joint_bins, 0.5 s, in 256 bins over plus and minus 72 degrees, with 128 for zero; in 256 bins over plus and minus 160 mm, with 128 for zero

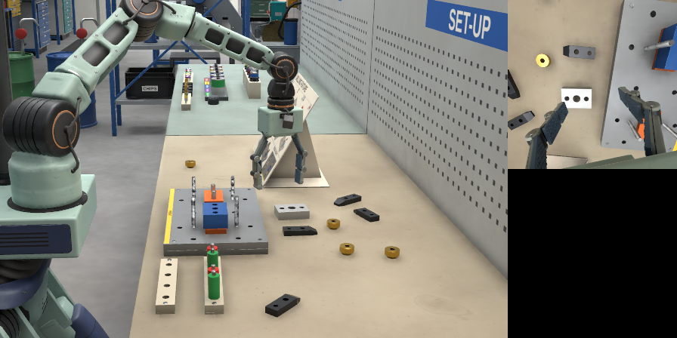R joints -62 55 -50 80 44 66 75, 522 314 105, 0 -1 -100, -93 -36 1, 102. Torso joints 346. Base. Camera 312 -1302 630, 9 95 -29, 100 -9 1

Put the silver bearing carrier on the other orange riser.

134 145 126 107 138 133 159 189 129 128 128 128
